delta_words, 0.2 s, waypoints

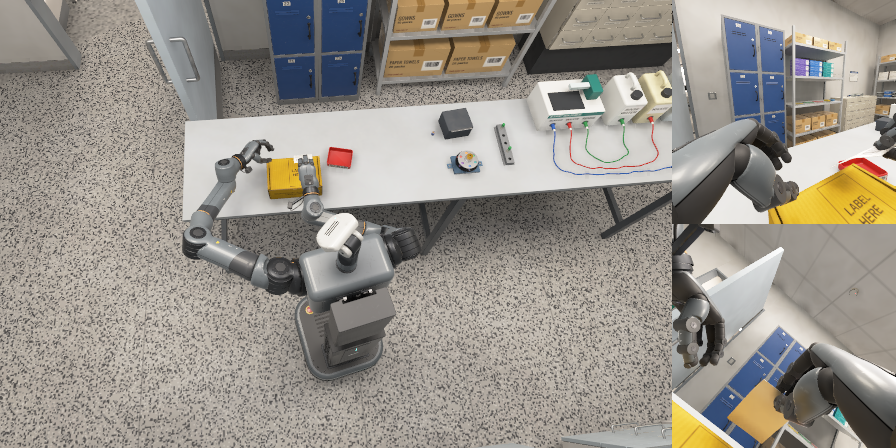R -82 1544 898, -9 49 87, -10 -87 48, 0, tips 17 39 122, 24 51 124, 6 51 124, -14 43 57. L -225 1575 949, 66 72 19, -8 32 -94, 26, tips 17 -25 124, 25 -68 124, 6 -68 124, -13 -40 67. Base. Camera 2639, 3 93 38, 100 -3 0

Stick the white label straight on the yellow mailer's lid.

R left 26 down 5 near 8 ccw 1t503513495i499492496m500496498r500499500 L right 0 tipnear 1 close 1t500499500i500501500m500501499r500500499 B500500500
